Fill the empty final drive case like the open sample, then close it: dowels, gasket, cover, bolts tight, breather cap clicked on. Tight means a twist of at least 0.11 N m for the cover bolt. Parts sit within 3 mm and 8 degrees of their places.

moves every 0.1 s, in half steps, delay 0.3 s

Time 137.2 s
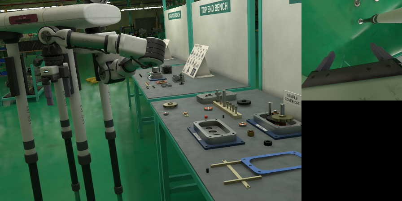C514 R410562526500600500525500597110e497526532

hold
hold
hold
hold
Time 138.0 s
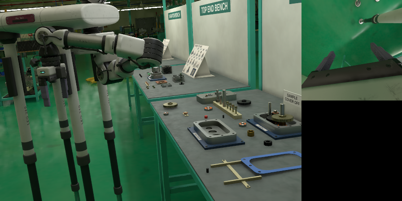C514 R409562525500600500525500597110e496526530

B504517500
hold
hold
hold
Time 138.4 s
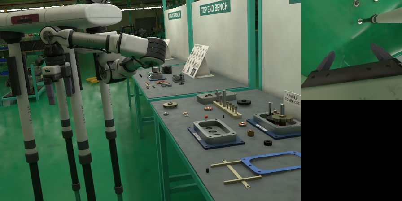C514 R412562531500600500525500597110e499526536

hold
hold
hold
hold
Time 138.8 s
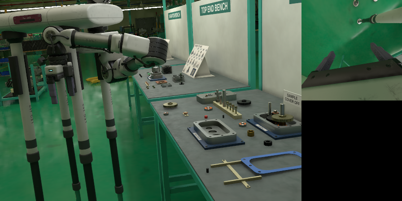C514 R413562532500600500525500597110e500526538

B501499500
B508496500
B516491500
B520489500
B513492500
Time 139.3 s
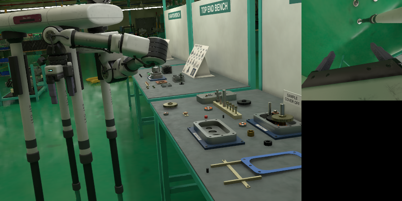C514 R413562532500600500525500597110e500526538

hold
hold
hold
hold
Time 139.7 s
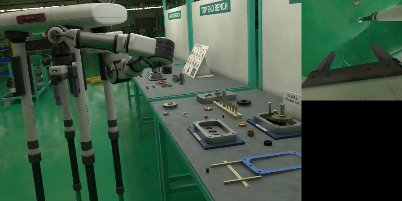C514 R419562526500600500525500597110e506526532

hold
hold
hold
hold
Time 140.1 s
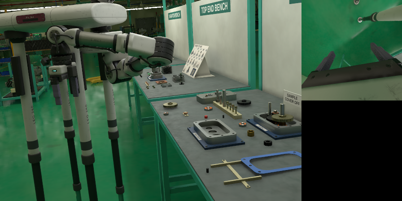C514 R418562527500600500525500597110e505526533

B498501500
B490504500
B481509500
B478510500
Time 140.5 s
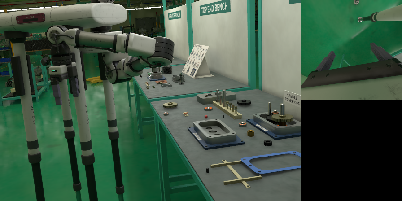C514 R418562527500600500525500597110e505526533

B485507500
hold
hold
hold
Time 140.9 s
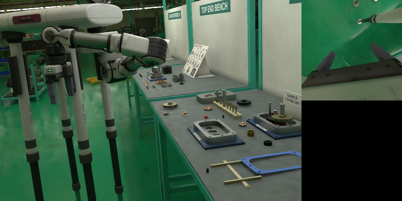C514 R411562533501600500525500597110e499526538

hold
hold
hold
hold
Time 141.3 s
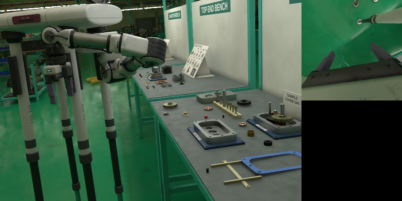C514 R412562532500600500525500597110e499526538

B505498500
B515493500
B523489500
B521490500
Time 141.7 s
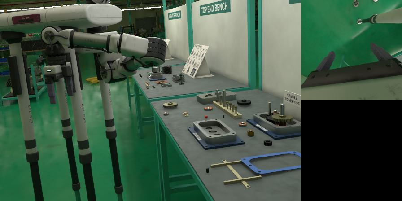C514 R412562532500600500525500597110e499526538

B511495500
hold
hold
hold
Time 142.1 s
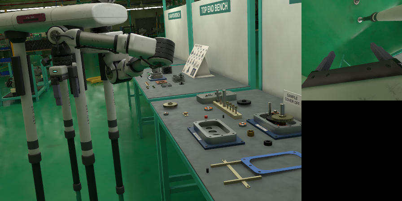C514 R419562526500600500525500597110e506526532

hold
hold
hold
B496503500
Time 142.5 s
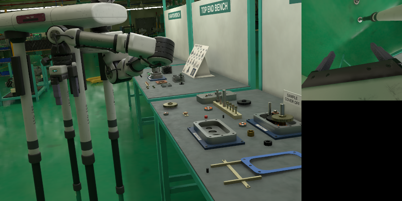C514 R419562527500600500525500597110e506526532

B487508500
B480513500
B480512500
B489507500
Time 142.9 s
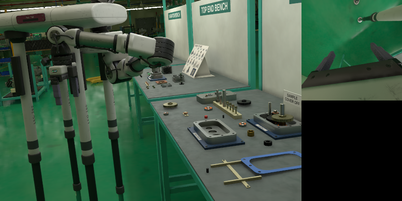C514 R417562528500600500525500597110e504526534

hold
hold
hold
hold
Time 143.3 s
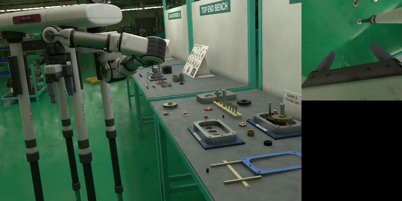C514 R412562534500600500525500597110e499526539

hold
hold
B501499500
B507495500
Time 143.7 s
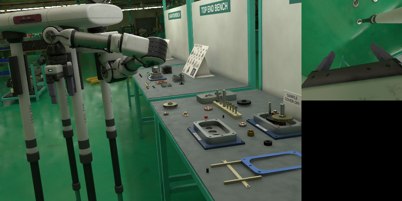C514 R412562533500600500525500597110e500526539

B517489500
B522486500
B518489500
hold
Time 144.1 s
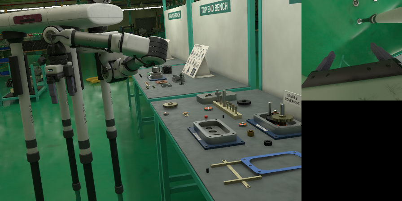C514 R414562532501600500525500597110e501526538

hold
hold
hold
hold
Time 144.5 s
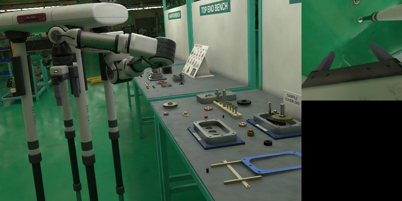C514 R419562526500600500525500597110e506526532

hold
hold
hold
hold
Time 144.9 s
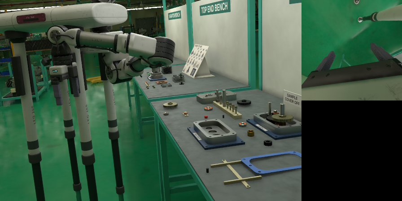C514 R419562526500600500525500597110e506526532

B493504500
B483509500
B477512500
B482509500
hold
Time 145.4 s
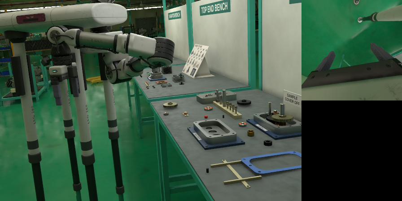C514 R418562528500600500525500597110e505526533

hold
hold
hold
hold
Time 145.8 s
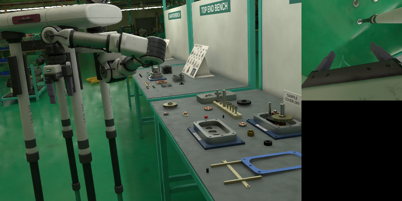C514 R412562533500600500525500597110e499526538

hold
hold
hold
hold
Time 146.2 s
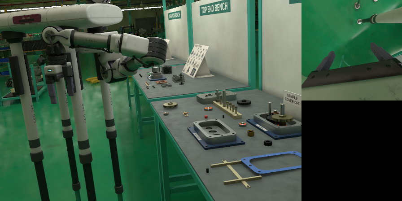C514 R412562532500600500525500597110e500526538

B507497500
B518491500
B524488500
B520490500
hold
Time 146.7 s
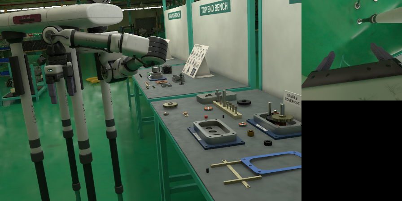C514 R413562531501600500525500597110e500526537

hold
hold
hold
hold
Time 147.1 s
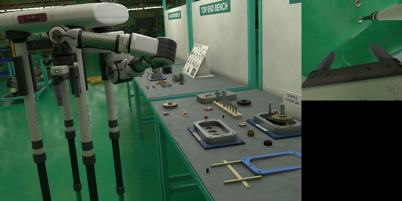C514 R420562526500600500525500597110e507526531

hold
hold
hold
hold
